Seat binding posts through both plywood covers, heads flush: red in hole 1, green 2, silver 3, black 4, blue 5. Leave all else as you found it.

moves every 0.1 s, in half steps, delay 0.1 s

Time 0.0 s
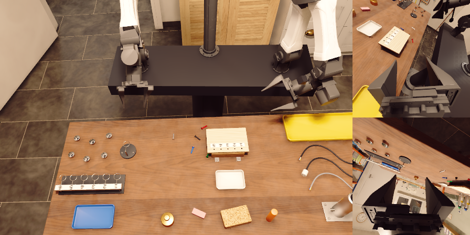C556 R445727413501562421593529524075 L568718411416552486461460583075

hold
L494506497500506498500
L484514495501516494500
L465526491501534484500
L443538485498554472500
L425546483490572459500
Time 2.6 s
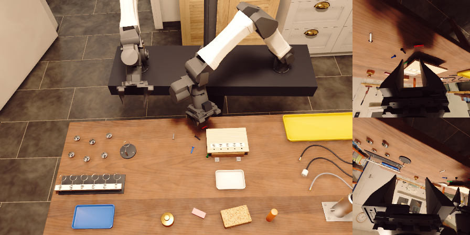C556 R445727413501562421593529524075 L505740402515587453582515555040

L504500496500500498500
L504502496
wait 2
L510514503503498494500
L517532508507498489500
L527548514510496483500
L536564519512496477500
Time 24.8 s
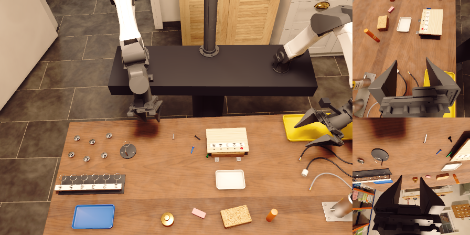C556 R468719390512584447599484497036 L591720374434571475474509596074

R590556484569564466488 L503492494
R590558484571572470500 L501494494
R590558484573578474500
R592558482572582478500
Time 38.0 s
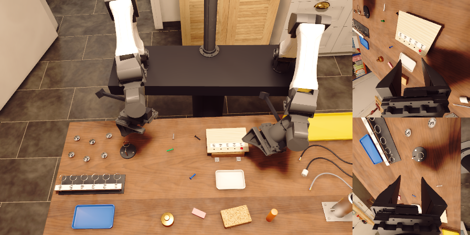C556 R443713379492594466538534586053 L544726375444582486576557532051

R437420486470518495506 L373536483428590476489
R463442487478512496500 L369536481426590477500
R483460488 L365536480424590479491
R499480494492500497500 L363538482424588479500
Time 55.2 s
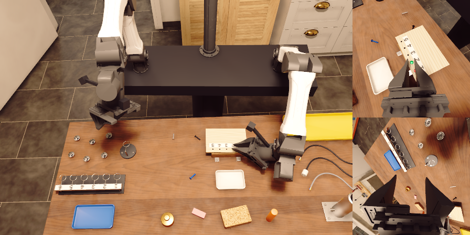C556 R430702378488588455548545575075 L536740376434570527539502592015

L500500504
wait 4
L496486496488506499500
L493472487474512500500
L485462489458524500500
L473454490442538501500
L457450492423554503500
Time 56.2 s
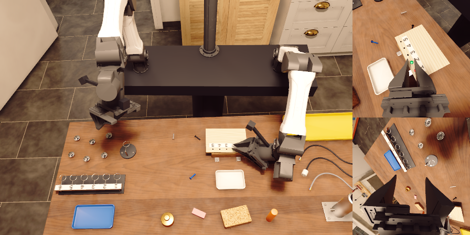C556 R430702378488588455548545575075 L536740376435571526543507590015

L442452495413568504500
L434460496407576506500
L432470496405582506500
L434476496405582504500
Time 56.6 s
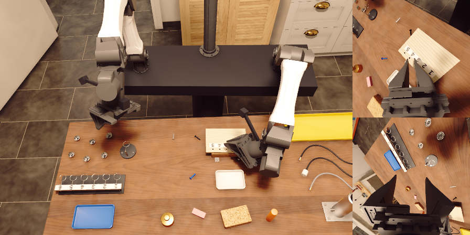C556 R430702378488588455548545575075 L527735378439576519565535568015

L434478496405584504506
L432476496407584504500
L430474494407584506505
L426474494407584506500
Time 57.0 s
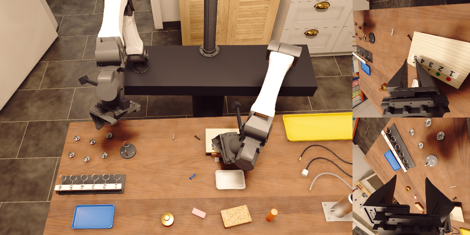C556 R431702378488588455548545575075 L517735381443581514581553523026

L426478494409586506505
L424486495411586504500
L422498495413588502505
L420510497418588501500
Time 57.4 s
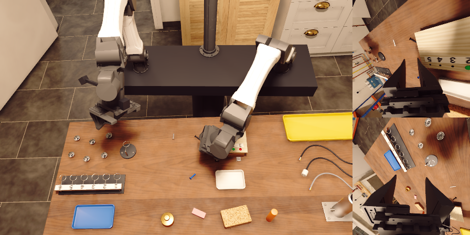C556 R430702378488588455548545575075 L506735384445583507579555472036

L420522499420588499504
L418524501420588499500
L418528501422590499500
L417532503422590497500
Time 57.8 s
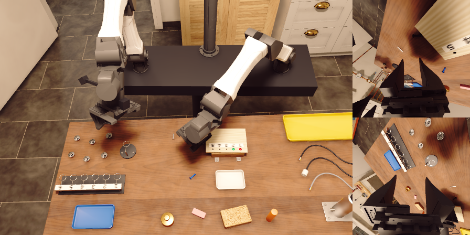C556 R431702378488588455548545575075 L495737388446584501557538427040

L417536505424588495500
L417540505428584496500
L421540507434576494500
L431542506446562495500
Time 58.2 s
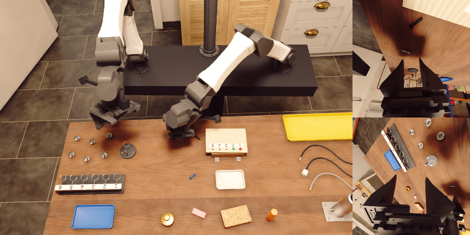C556 R430702378488588455548545575075 L483740393446584497523511403040

L446542503460546495500
L464536497476528496500
L479526492488514497500
L491510493496506500500
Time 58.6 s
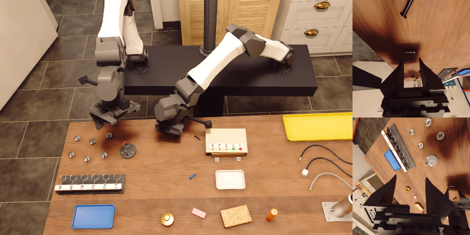C556 R431702378488588455548545575075 L476745396447585496500495400040

L496498498500502502500
L498496500
L500496500
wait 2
L504520504502500498500
L507540507505500494500
L509548509505500492500
L511552507505500490500
L514554503503498488500
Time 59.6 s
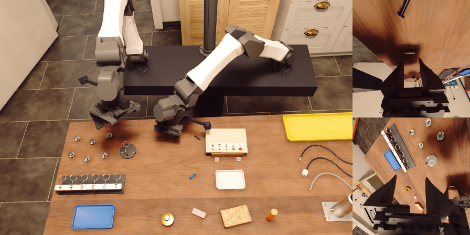C556 R431702378488588455548545575075 L476746396447585496500495400040

L516550499
L512542499
L506530503503500494500
L502516502502500498500
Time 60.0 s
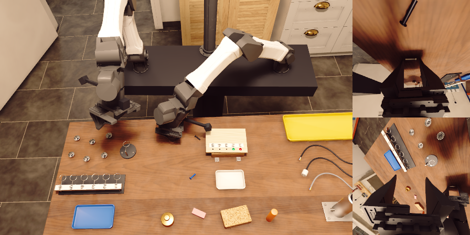C556 R431702378488588455548545575075 L477750396449586497500496400040

L500506502502500500500
L498504500500500500500
hold
hold
L498502500500500500484
L498498500
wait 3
L498498500500500500497
hold
hold
L498476496500482500500
L499460492500460500500
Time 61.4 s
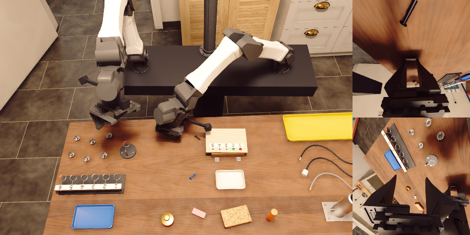C556 R431702378488588455548545575075 L477750396449586497500496400026

L505472490505426494500
L509486493509398489500
L505488492509380491500
L501488492506370497500
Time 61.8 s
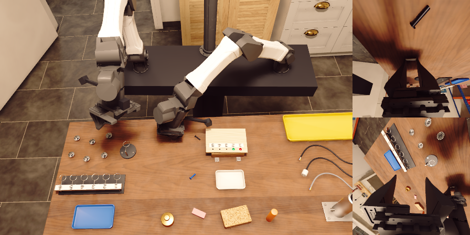C556 R431702378488588455548545575075 L478750396454588489520499402026

L499494490504368500500
L505506490502368504500
L507514491499370506500
L507520491495372510500
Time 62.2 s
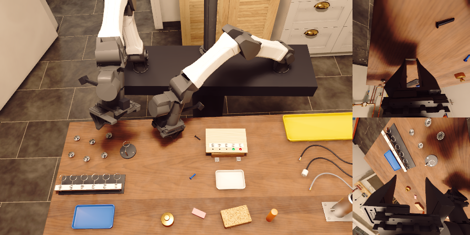C556 R431702378488588455548545575075 L477746395465588469568501427026

L508526495491382511500
L506532499489398509500
L506534503492430505500
L505538506496462498500
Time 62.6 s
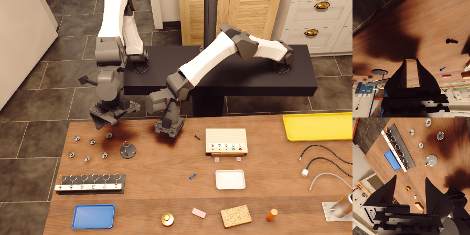C556 R431702378488588455548545575075 L477747394481586453596505471026

L506536505501484494500
L506530503
L504524502501500494500
L504520502
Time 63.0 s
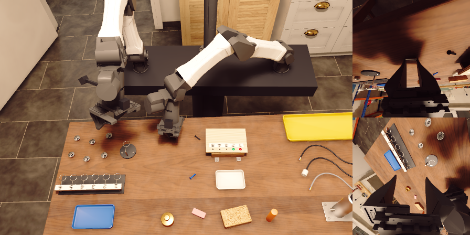C556 R431702378488588455548545575075 L477750395488586450599505485026

L502514502500500496500
L500506502502502498500
L500504502
hold
hold
L500504504502502500516
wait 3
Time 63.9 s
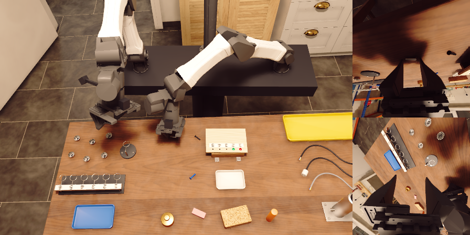C556 R431702378488588455548545575075 L478750395488586450599505485042

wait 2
L496488504502510502500
L492472501502518504500
L488460503503538506500
L486450505503560506500
L486444505503582508500
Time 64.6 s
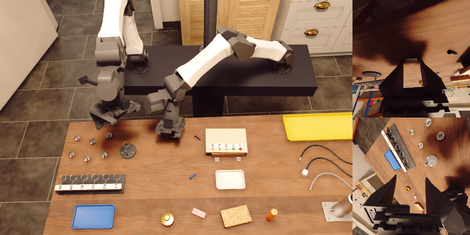C556 R431702378488588455548545575075 L477750395486586451598505481042

L484440497499600510478
L483442488493608511500
L483450488489614513500
L485458493483614515500
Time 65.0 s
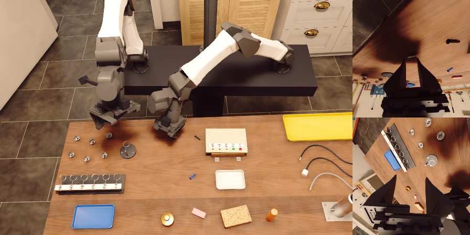C556 R431702378488588455548545575075 L477746396470587462585507447020

L486464497479614516500
L488466499474614518500
L486464497470610521500
L486464495470602525500
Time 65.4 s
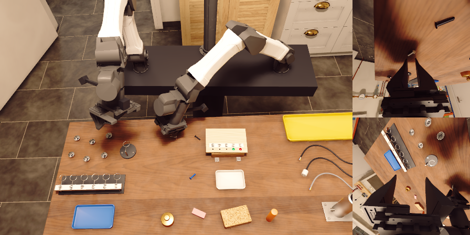C556 R431702378488588455548545575075 L478745395452585477551505414020

L489466493470592525500
L493472493474574524500
L497480494480554518500
L500498498489534511500
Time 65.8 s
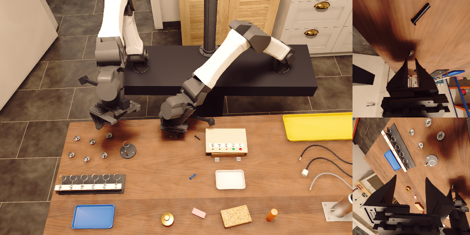C556 R431702378488588455548545575075 L479745395440580492512499401020

L504512500495518506500
L500504498498506504500
L497492494
L497486492498500504500
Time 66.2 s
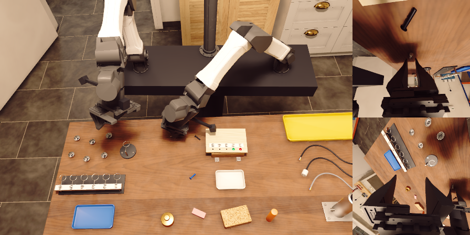C556 R431702378488588455548545575075 L479746396438578497500496400020

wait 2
L498506496498512504500
L502524500498524504500
L504534500500526502500
L508540499
L510542499
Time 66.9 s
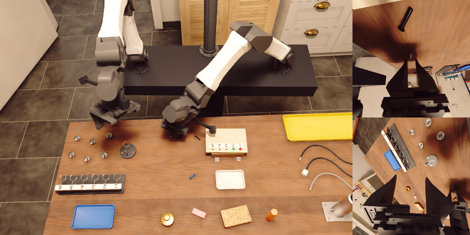C556 R431702378488588455548545575075 L479747396437578499494494400020

L508540501504508496500
L506532503
hold
L502514500502502498500
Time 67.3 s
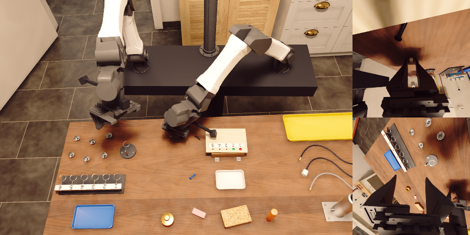C556 R431702378488588455548545575075 L480750396437578502490495401020

L500504498500500500500
L500502498
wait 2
L498500498500500500492
L498498500500500502489
hold
L498498498498500502495
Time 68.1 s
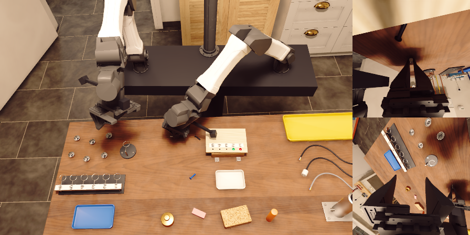C556 R431702378488588455548545575075 L480750396437578502490495401010

L498498498498500502495
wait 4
L500468502512488505500
L506442505525476508500
L522424502547452508500
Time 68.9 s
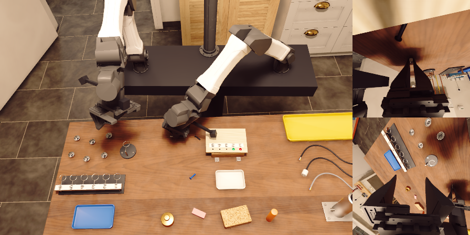C556 R431702378488588455548545575075 L480749396437578502491496401009

L541410496568430506500
L554404481578414505500
L559410469582406501500
L565442474589406496500
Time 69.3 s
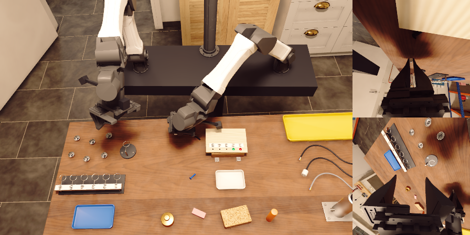C556 R431702378488588455548545575075 L486743394436577505519521404009

L566472484593408490500
L565484490595410488500
L565486492596412486500
L563490489596412486500
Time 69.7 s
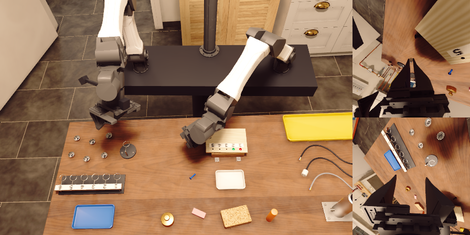C556 R431702378488588455548545575075 L496738388436577505555551434009

L563492489596412486500
L561494487598412486500
L561492487598412486500
L561498491600412487500
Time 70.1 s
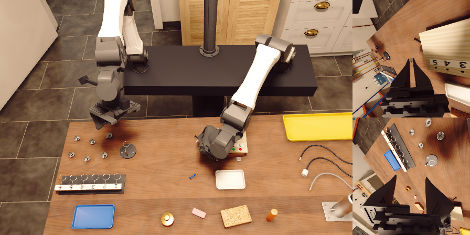C556 R431702378488588455548545575075 L506736384437577510576563484009

L564504498602414485500
L564506500602414485500
L564508500604416485500
L562512499604416485500
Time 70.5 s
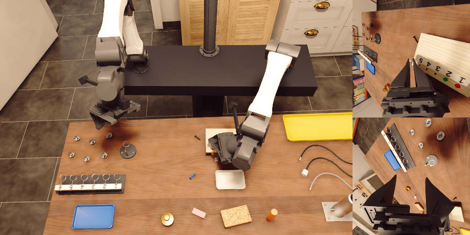C556 R431702378488588455548545575075 L516735380437576515574555538009

L560512497604418485500
L555512495598424486500
L551514494589430488500
L542518498575444491500
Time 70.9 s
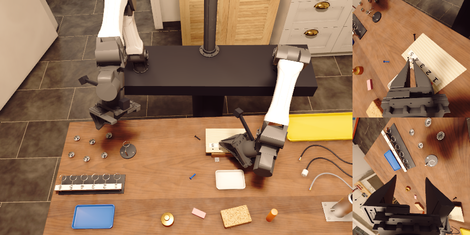C556 R431702378488588455548545575075 L526735377435573521555526579009

L532522503561458493500
L520522504540474498500
L508520503524486500500
L502510500510494501500
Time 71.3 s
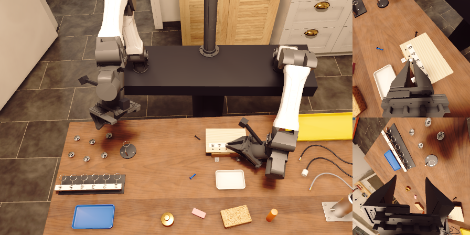C556 R431702378488588455548545575075 L531737376433570525539505592009

L500502498502498500500
L500500498500500500500
hold
L500500498
hold
L500502498
L500508500502500500500
L500518504504500498500
L505530508513496491500
L511542511518494483500
L517548508512496479500
L522544504504500478500
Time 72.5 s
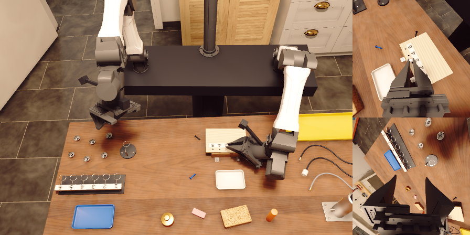C556 R431702378488588455548545575075 L531738376434571526538502592009

L514524499499502486500
L506506499496502496500
L504504498
hold
L504504500
hold
L504502500498500498500
L496494500500500504500
L490486501501500510500
L492494503503500508500
L495504506505500506500
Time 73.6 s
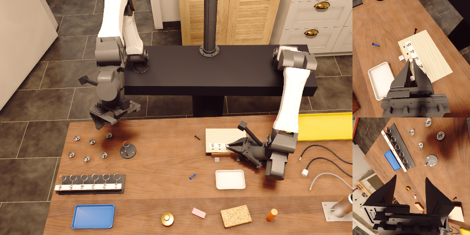C556 R431702378488588455548545575075 L531739376436572526538501592009

L497514506506500503500
L497520508508500503500
L497522508
hold
L497518506508500503500
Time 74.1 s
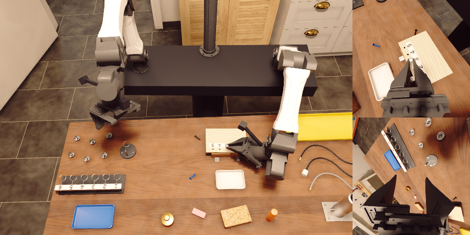C556 R431702378488588455548545575075 L531739376435571526538500593009

L499516506
L500510504504500500500
L500504500500500500500
L500500500
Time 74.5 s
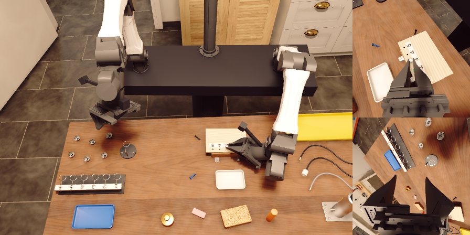C556 R431702378488588455548545575075 L531740377434570527538500593009

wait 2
L498500496506494497500
L497500494510488495500
L496506498510490497500
L498512502508496501500
L498516504
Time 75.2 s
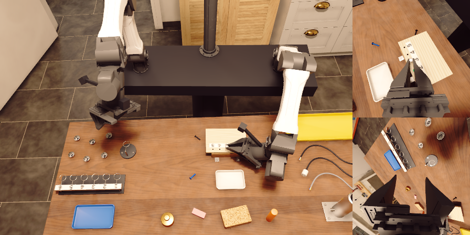C556 R431702378488588455548545575075 L530740376434570527535497593009

L497520508508500503500
L497522508
L499524508
hold
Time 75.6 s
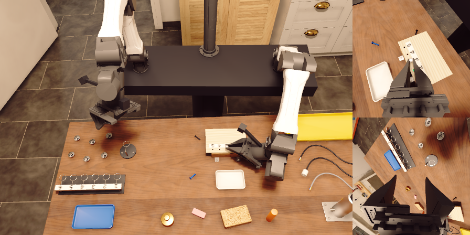C556 R431702378488588455548545575075 L530740376434570527535496594009

L497514506
L498506504502500500500
L498500502500500500500
L500498500
hold
L500500500
hold
L498500500498500500510
L498500500498500500506
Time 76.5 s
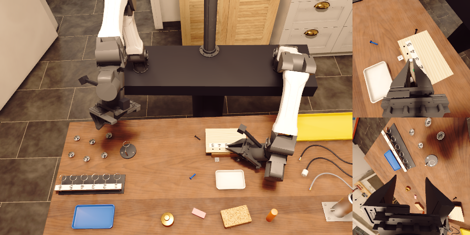C556 R431702378488588455548545575075 L530741377435570528535495594009

hold
hold
L500498500500500500500
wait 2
R522506502500496496500 L502488500498500500500
R546518506501492494500 L508474501496498502500
R581538511501488488500 L522454500492494501500
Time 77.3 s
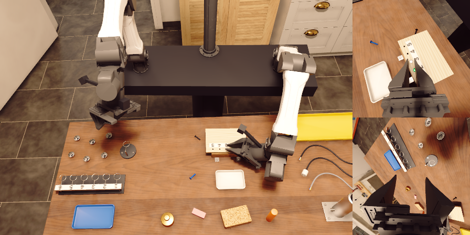C556 R431702378488588455548545575075 L530741376435570528535496594015

R617558516503484484500 L542434498490488501500
R639566520500484476500 L575418489488478503500
R647564517494490471493 L606412477486468503500
R647572515493496465500 L631422473488460501500
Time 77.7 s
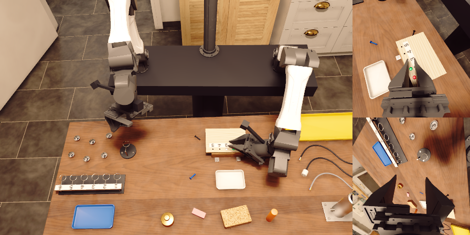C556 R444710381495591458544539581075 L535736378434570525532496595015

R647576515493502461483 L643438476492456501508
R647574513494506457500 L642448480494456501500
R649572513494510453485 L640454482494456499520
R649574513496512449500 L632454485492458499500
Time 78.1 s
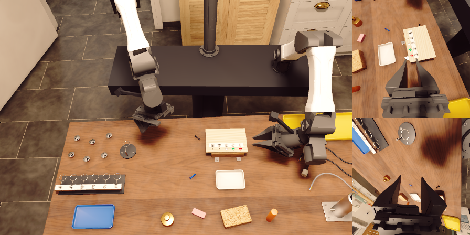C556 R464722385509591459545533583051 L556726373430571508511501599023

R651578515499514448484 L622452485488460499521
R649580517505516446500 L600454483484468499500
R649578517507516446500 L578462481482476496512
R641574516509516449500 L547472486486484499500
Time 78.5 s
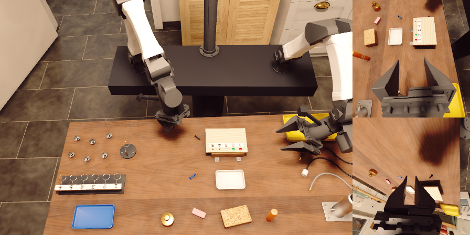C556 R484732389526587458553523581020 L575721371431571491491504599064

R627570517510516453500 L522480496494490499500
R601564517511514463500 L506488499
R577556515512510473500 L500492498500498502500
R549540508510506483500 L498492498
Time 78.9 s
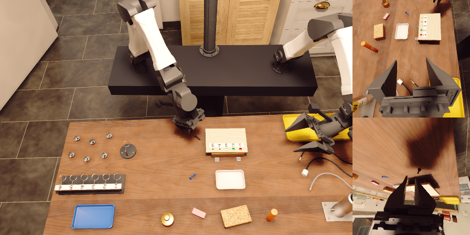C556 R501743392540583461561508579020 L581719369432572484485508598075

R530524503505502490500
R514508497500502496500
R507496491496500498500
R505494490
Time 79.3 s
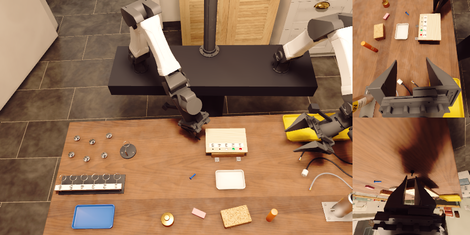C556 R506747393543582462563503578020 L581719369432572484485508598075

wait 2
R505510494500500500500
R502526498502500502500
R500532500504500502500
R500536502506500503500
R503530506506498501500
R507522509506496499500
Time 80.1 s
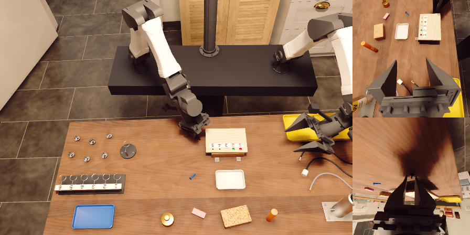C556 R505750393542583463563502578020 L581719369432572484485508598075

R506516505504498498500
R502516500502500500500
R502510500
R502506500
R502504500500500500500
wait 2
R502502500500500500492
R500500500500500500489
